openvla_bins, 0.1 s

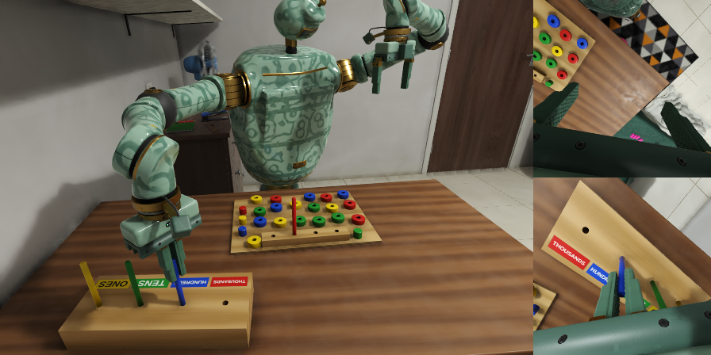R -157 160 509, 6 91 42, -62 36 -69, 9. L 362 -265 869, 6 91 42, 87 -25 42, 110. Camera 477, -5 -91 -42

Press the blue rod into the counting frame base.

128 130 129 128 128 128 0 128 128 128 128 128 128 255
